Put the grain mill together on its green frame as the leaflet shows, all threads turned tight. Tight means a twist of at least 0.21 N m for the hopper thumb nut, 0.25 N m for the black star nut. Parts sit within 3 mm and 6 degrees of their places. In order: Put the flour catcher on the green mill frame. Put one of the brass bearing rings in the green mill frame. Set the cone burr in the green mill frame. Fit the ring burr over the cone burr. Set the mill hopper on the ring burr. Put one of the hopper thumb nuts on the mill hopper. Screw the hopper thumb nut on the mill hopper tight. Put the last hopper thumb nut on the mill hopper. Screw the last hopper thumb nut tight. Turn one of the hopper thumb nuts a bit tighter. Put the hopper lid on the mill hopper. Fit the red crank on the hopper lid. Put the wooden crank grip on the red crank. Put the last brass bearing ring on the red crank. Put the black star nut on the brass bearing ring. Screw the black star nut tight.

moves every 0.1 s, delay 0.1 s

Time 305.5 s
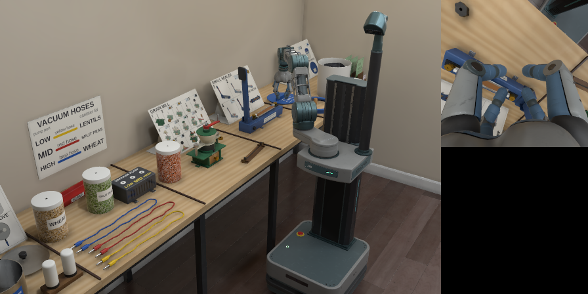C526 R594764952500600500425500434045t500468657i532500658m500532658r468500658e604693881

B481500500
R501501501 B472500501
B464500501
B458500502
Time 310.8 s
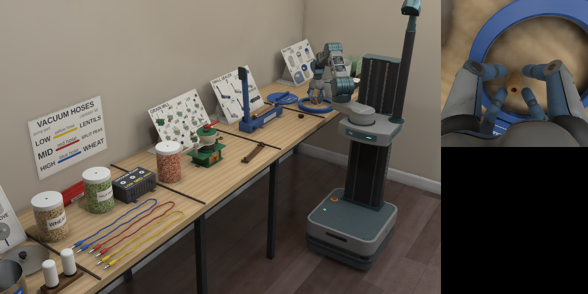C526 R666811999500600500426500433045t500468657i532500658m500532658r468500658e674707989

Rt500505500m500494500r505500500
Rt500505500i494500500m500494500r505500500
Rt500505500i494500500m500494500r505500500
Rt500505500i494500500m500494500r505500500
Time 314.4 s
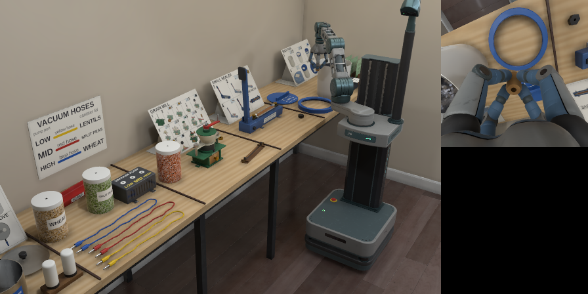C526 R663749999500600500402500521020t500480657i518500657m500519657r479500657e671695973

B534500499
B539500499
B544500499
B549500499
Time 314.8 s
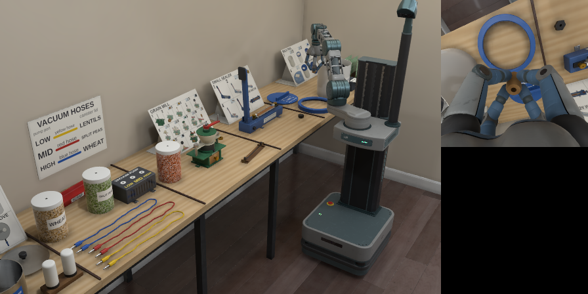C526 R654749999500600500402500521020t500480657i518500657m500519657r479500657e661695959

B553500499
B557500499
B560500499
B563500499
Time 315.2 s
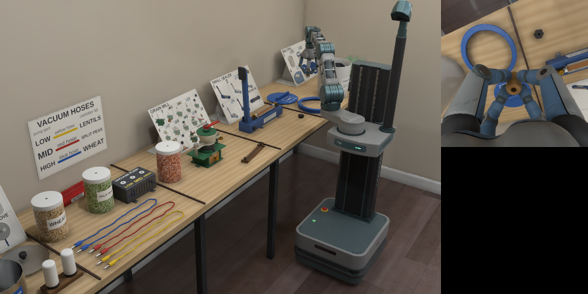C526 R640749999500600500402500522020t500480657i518500657m500519657r479500657e647695940

B566500499
B569500499
B571500499
B572500499
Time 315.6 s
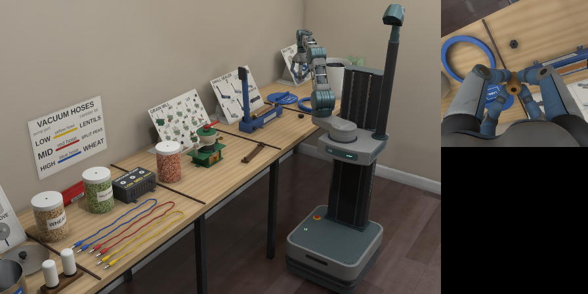C526 R622749990500600500402500522020t500480657i518500657m500519657r479500657e629695916

R500500500 B572500499
Rm499486493 B573500499
B573500498
B573500498
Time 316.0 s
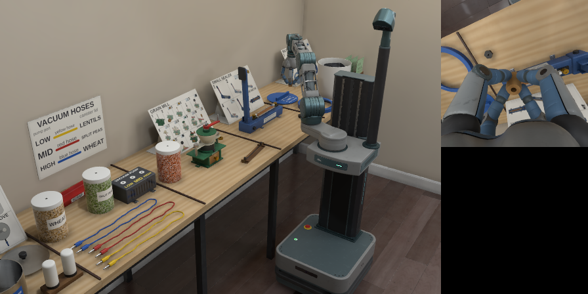C526 R603749964500600500403500522020t500480657i518500657m500519657r479500657e610695890

B571500499
B570500499
B568500499
B565500499
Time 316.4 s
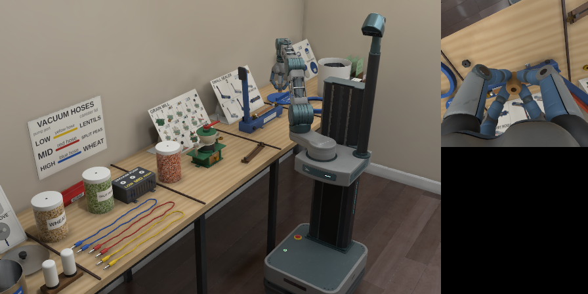C526 R585749940500600500403500523020t500480657i518500657m500519657r479500657e591695866

B562500499
B559500499
B556500499
B552500499
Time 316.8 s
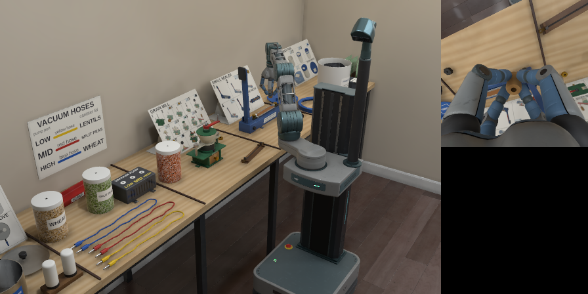C526 R569749918500600501403500523020t500480657i518500657m500519657r479500657e575695845

B547500499
B542500499
B537500499
B532500500
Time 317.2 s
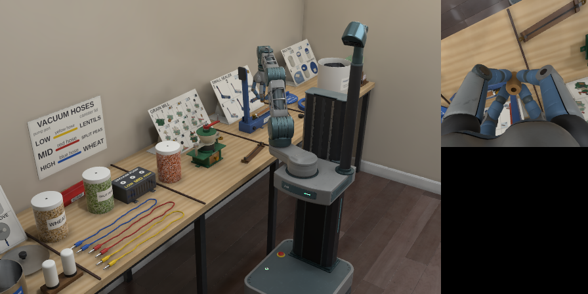C526 R557749902500600501403500523020t500480657i518500657m500519657r479500657e564695830

B527500500
B521500500
B515500500
B509500500
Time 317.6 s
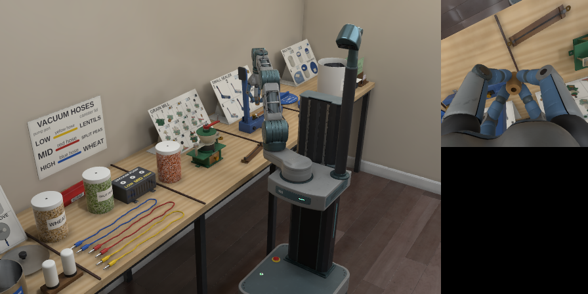C526 R550749894500600501403500523020t500480657i518500657m500519657r479500657e558695822

B504500500
hold
hold
hold
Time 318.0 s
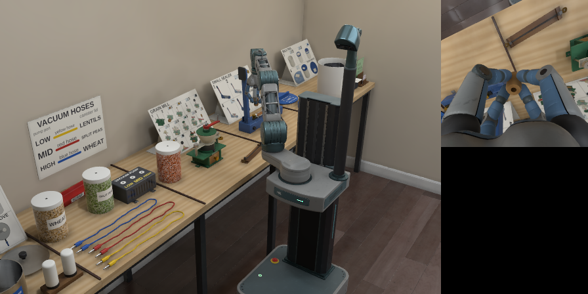C526 R550749893500600500403500523020t500480657i518500657m500519657r479500657e557695822

hold
R486500494500497500500
R472500488499494501500e479500492
R458500482498492501500e470503490
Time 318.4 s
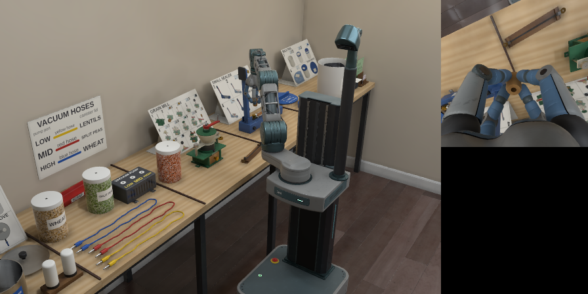C526 R544749890499600500402499519020t500480657i518500657m500519657r479500657e553695820

R450501480498490501500e469504489
R449501478498490501500
R448500477498489501500
R446500477498489501500m499486493
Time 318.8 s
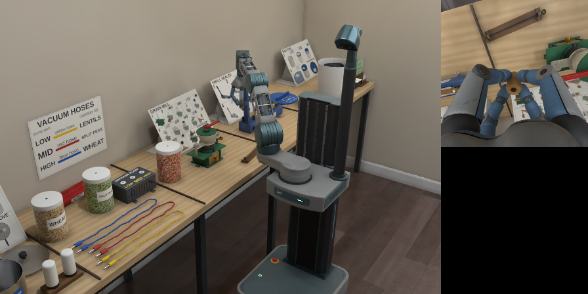C526 R523749881498600497400498505020t500480657i518500657m500519657r479500657e541697815

R447500478499489502500m499486493r515500492
R453500481499491502500m499486493
R460500483498492501500m499486493
R469500487499494501500m499486493
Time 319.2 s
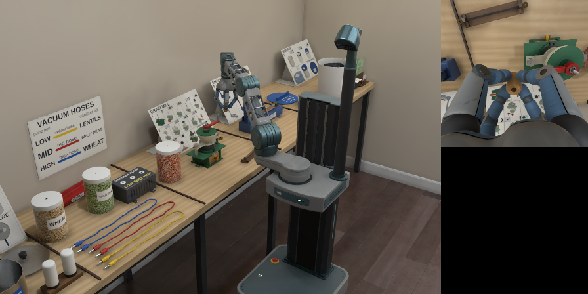C526 R503749873497600494401496491020t500480657i518500657m500519657r479500657e530700812

R477500491499495501500m499486494
R486499494m499486494
Rm499486494
R501499501500500501500m499486493
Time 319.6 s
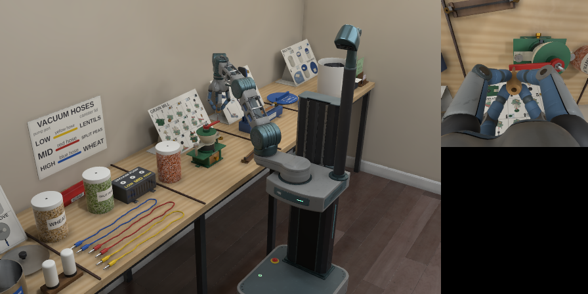C526 R496749870497600493401496486020t500480657i518500657m500520657r479500657e527701812

hold
hold
hold
R500499500
R498495501
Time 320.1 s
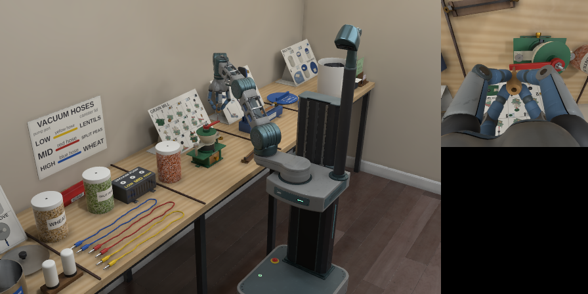C526 R496749870496600493401495486020t500480657i518500657m500519657r479500657e527702812

R495487502500500501500
R495480502
R498476501499500501500e508504517
R501475500e512505518
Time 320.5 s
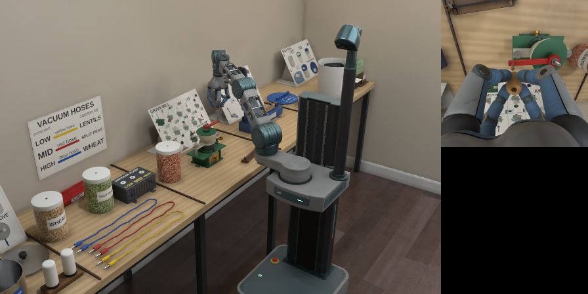C526 R494743871495600493401494486020t500480657i518500657m500519657r479500657e529703817

R505477499500500500500e511505516
R506483498e508504511
R504490498500500500500e504503506
Re502502503
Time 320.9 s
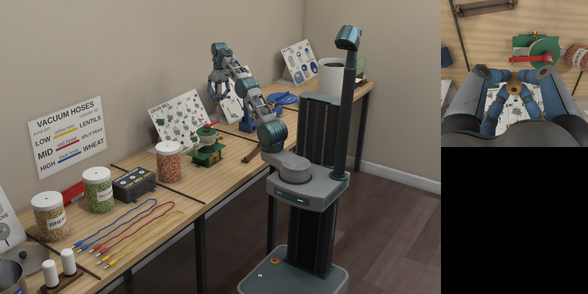C526 R496735871496600494401495486020t500480657i518500657m500519657r479500657e532704821

hold
hold
hold
R500514499e501487486
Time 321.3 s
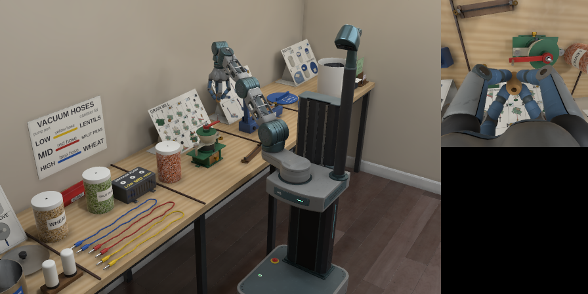C526 R496734871495600493401495486020t500480657i518500657m500519657r479500657e533704822

R500529499m499486493e501480478
R500535498
R500533500501500499500
R501521500m499486493r514500493
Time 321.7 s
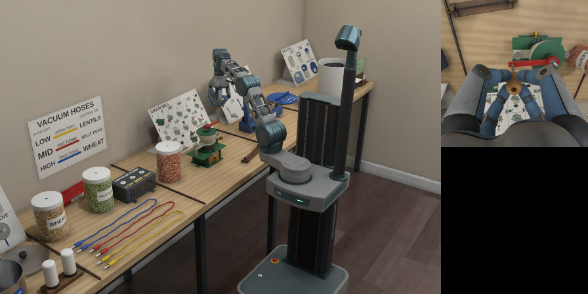C526 R496747871495600493401494486020t500480657i518500657m500519657r479500657e532699815

R500508499m499486493
Rm499486493
R501500500m499486493
Rm499486493
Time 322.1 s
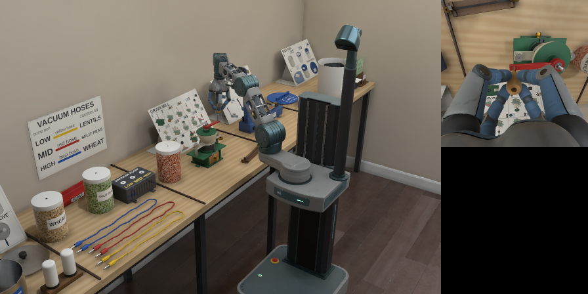C526 R496749870496600494401495486020t500480657i518500657m500519657r479500657e531699814

R500501500m499486493
R499503501m499486493
R498504501499500499500m499486493
R499505500m499486493
R500505500m499486493
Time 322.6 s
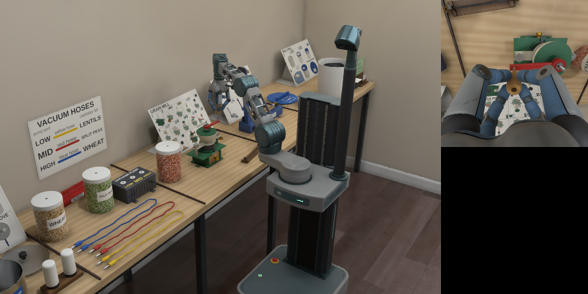C526 R496751871497600493401496486020t500480657i518500657m500519657r479500657e531700815

R499505499m499486493
R499505499m499486493
R500506499m499486493
R500506499m499486493
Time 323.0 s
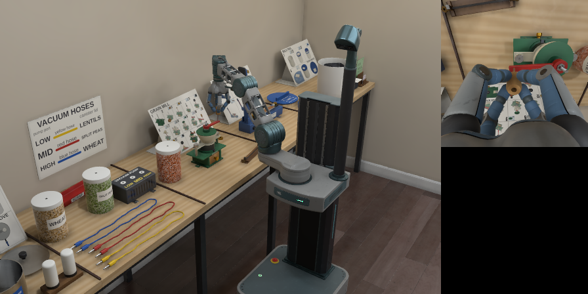C526 R496753871497600493401496486020t500480657i518500657m500519657r479500657e529701814

R500506499m499486493
R500505500m499486493
R500505500m499486492
R500505499m499486492
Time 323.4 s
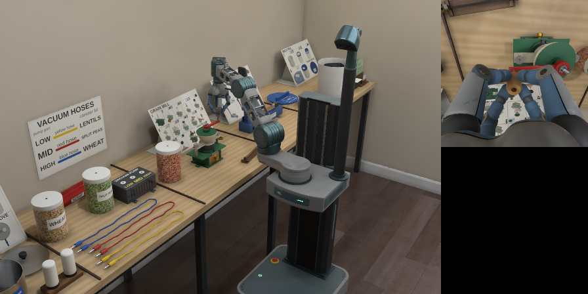C526 R496755870497600493401496486020t500480657i518500657m500519657r479500657e527702814

R500506499m499486493
R500506499m499486493
R500506500m499486493
R499505499m499486493
